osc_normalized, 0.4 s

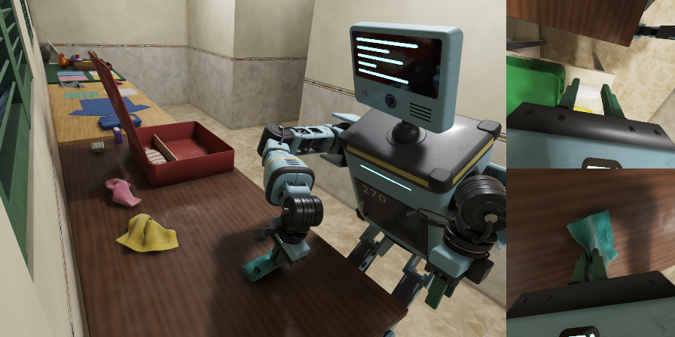R 532 -29 81, -1 -32 -95, 0 -95 32, 9. L 409 301 209, -2 1 -100, -100 2 2, 41. Base. Camera 946 422 654, -51 -73 -45, -83 55 6

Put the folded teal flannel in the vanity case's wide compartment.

[-0.045, -0.140, 0.330, 0.112, 0.001, 0.001, 0.90, 0.000, 0.000, 0.000, 0.000, 0.000, 0.000, 0.26, 0.000, 0.000, 0.000]
